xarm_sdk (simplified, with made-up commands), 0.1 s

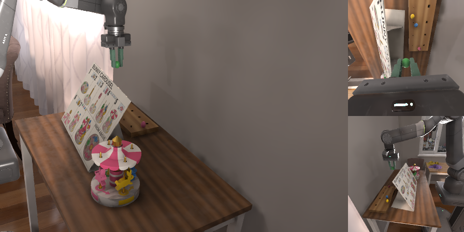R 607 61 1099, 1 -14 -99, 100 6 0, 21. Base. Camera 10 -1172 1570, 53 72 -45, 83 -55 10
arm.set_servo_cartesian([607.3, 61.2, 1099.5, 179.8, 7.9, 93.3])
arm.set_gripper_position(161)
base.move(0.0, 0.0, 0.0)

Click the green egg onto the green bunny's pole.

arm.set_servo_cartesian([578.8, 8.2, 1106.8, 179.9, 8.4, 92.8])
arm.set_gripper_position(3)
base.move(-0.1, -0.1, 0.0)
